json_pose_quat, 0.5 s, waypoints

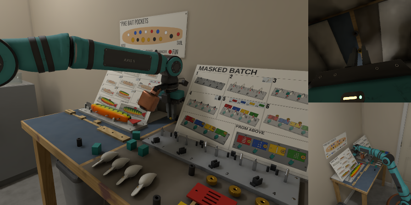R 489 -807 38, 11 -12 -99, -74 -68 0, 13. Base. Camera -267 -637 300, 96 -11 -26, -11 -99 3
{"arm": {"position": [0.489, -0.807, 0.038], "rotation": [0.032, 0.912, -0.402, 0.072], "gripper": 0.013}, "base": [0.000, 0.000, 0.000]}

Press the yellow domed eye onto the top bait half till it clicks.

{"arm": {"position": [0.424, -0.717, 0.072], "rotation": [0.028, 0.921, -0.381, 0.073], "gripper": 0.000}}
